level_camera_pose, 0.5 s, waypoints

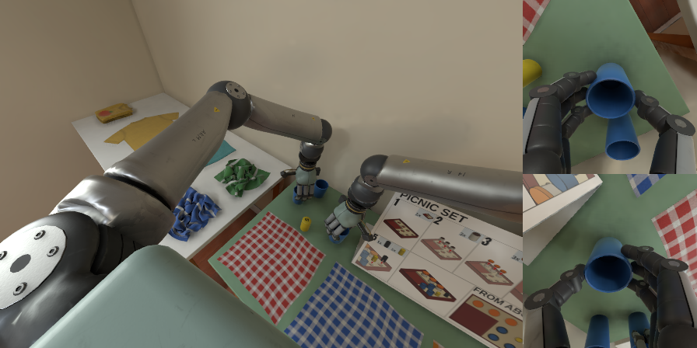R 279 616 320, 0 100 1, -95 0 -30, 52, tips 0 -37 145, 23 22 146, 0 32 146, -23 23 147. L 164 617 494, -1 100 0, -7 0 100, 52, tips 0 36 145, 23 -25 146, 0 -33 146, -23 -22 146. Base. Head 32 46. Camera 682, 0 72 69, 100 0 0
R570654330500600501405500470052t500500500i500500500m500500500r500500500 L541654373499600500493500600052t500500500i500500500m500500500r500500500 B500500500 E500500

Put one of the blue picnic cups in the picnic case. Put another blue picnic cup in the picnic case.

R570653330500600501405500470037t500514498i500492498m500495499r500493499 L541653373499600500493500600037t500487497i500508498m500505499r500508498 E499500
